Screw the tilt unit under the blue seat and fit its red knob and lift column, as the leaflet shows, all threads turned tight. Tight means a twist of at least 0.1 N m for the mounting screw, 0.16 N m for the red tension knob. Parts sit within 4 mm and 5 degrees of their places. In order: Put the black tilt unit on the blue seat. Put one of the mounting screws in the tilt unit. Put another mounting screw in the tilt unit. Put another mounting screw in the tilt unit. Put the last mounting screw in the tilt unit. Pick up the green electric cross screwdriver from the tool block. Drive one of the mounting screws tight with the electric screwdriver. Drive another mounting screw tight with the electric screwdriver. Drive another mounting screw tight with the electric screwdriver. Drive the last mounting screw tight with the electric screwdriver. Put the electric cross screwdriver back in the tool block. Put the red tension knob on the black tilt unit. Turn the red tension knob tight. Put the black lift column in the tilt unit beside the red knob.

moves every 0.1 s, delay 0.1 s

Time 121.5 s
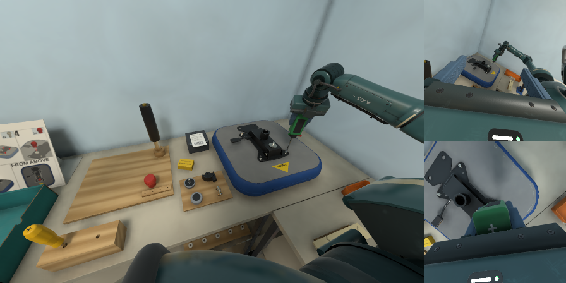C539 R590579378510594533596500471042e618543294 L423498293582507557557484420110e372561229 E479539

R500507500
hold
R500506500
hold
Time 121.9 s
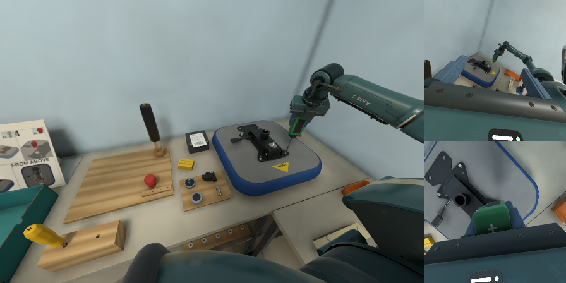C539 R590579378510594534596500471042e619543294 L423498293582507557557484420110e372561229 E479539

hold
hold
hold
hold
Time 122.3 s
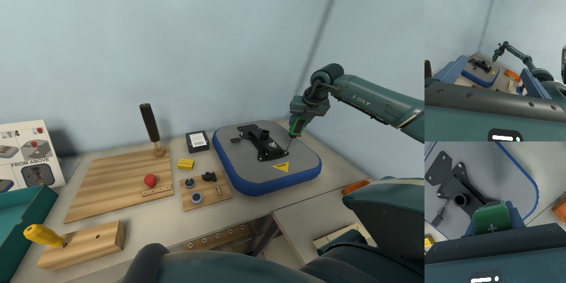C539 R590579378510594533596500471042e619543294 L423498293582507557557484420110e372561229 E479539

R500506500
hold
hold
hold
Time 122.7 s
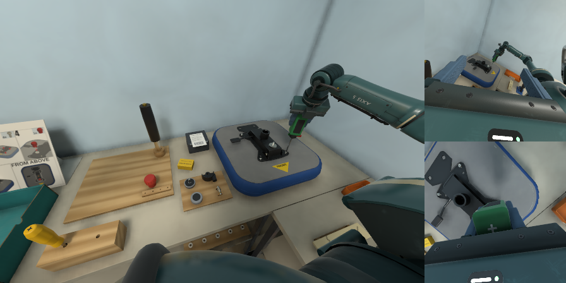C539 R590579378510594534596500471042e619543294 L423498293582507557557484420110e372561229 E479539

R500506500
hold
hold
R500506500
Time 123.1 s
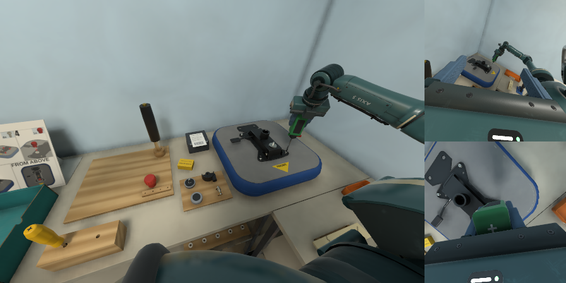C539 R590579378510594534596500471042e619543294 L423498293582507557557484420110e372561229 E479539

hold
hold
R500506500
hold
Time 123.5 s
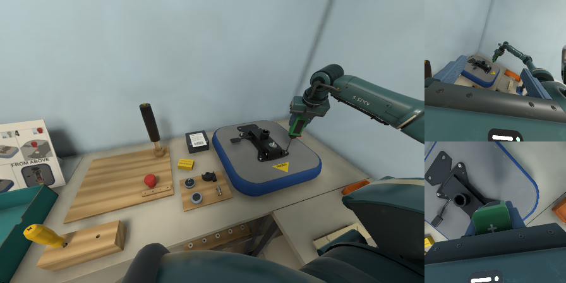C539 R590580378510594534596500471042e619543294 L423498293582507557557484420110e372561229 E479539

hold
R500506500
hold
hold
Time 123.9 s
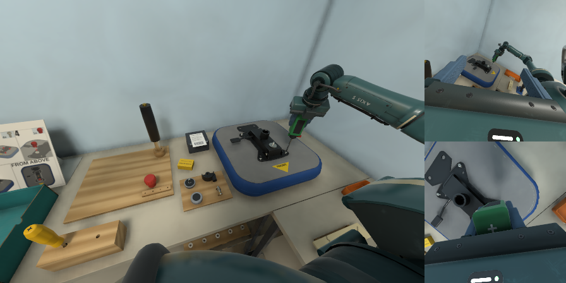C539 R590580378510594534596500471042e619543294 L423498293582507557557484420110e372561229 E479539

R500506500
hold
hold
R500506500
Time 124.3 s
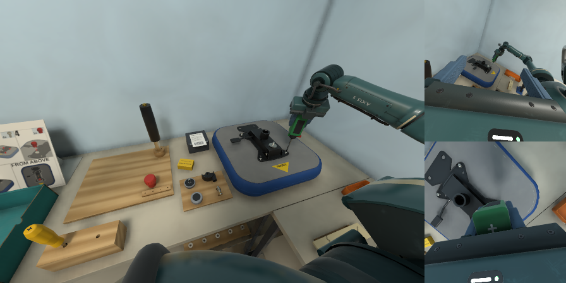C539 R590580378510594534596500471042e619543294 L423498293582507557557484420110e372561229 E479539

hold
hold
R500506500
hold
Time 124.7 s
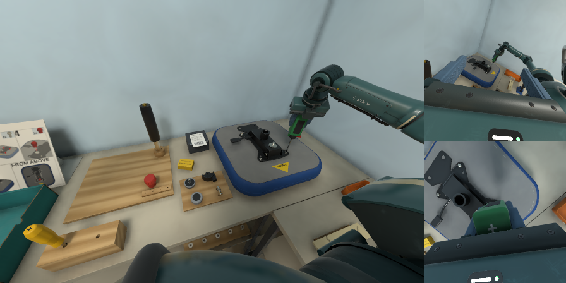C539 R590580378510594534596500471042e619543294 L423498293582507557557484420110e372561229 E479539

hold
R500506500
hold
hold
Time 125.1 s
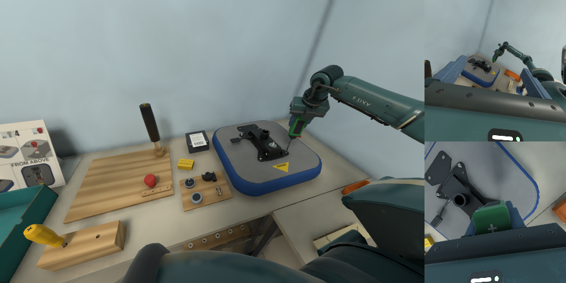C539 R590580378510594534596500471042e619543293 L423498293582507557557484420110e372561229 E479539

R500506500
hold
hold
hold
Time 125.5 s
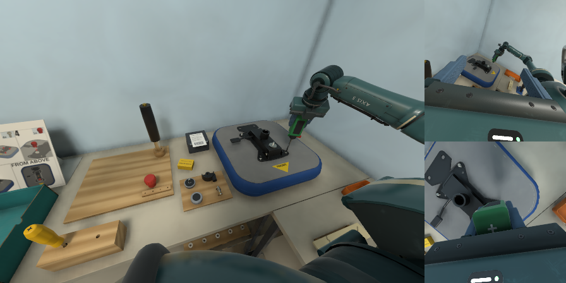C539 R590580378510594534596500471042e619543294 L423498293582507557557484420110e372561229 E479539

hold
R500506500
hold
hold
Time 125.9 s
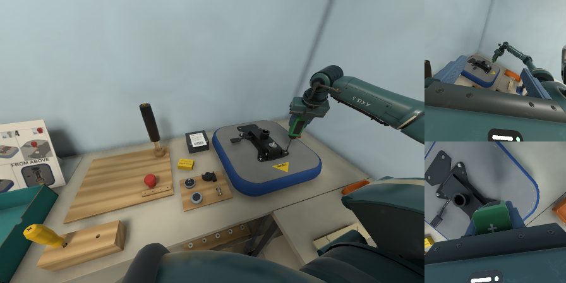C539 R590580378510594534596500471042e619543293 L423498293582507557557484420110e372561229 E479539

hold
hold
hold
hold
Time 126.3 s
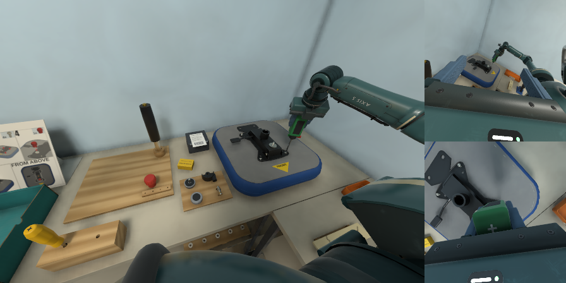C539 R590580378510594534596500471042e619543293 L423498293582507557557484420110e372561229 E479539

R500506500
hold
hold
hold
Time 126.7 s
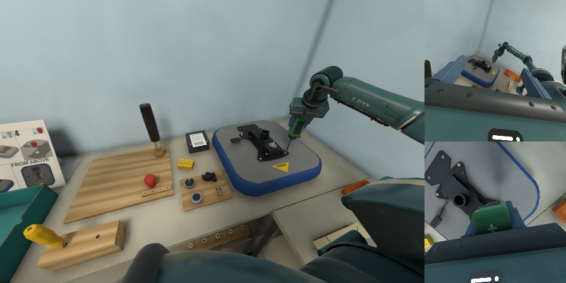C539 R590581378510594534596500471042e619543293 L423498293582507557557484420110e372561229 E479539

hold
R500506500
hold
hold
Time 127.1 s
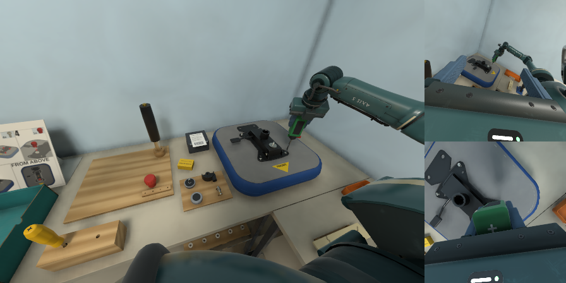C539 R590581378510594534596500472042e619543293 L423498293582507557557484420110e372561229 E479539

hold
hold
hold
hold
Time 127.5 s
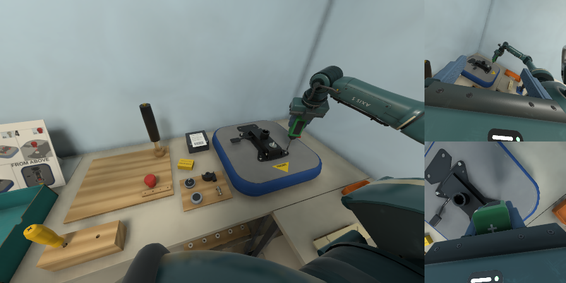C539 R590581378509594534596500473042e619543293 L423498293582507557557484420110e372561229 E479539

hold
hold
R501503500499500501500
R500499500499498501500
R500492500
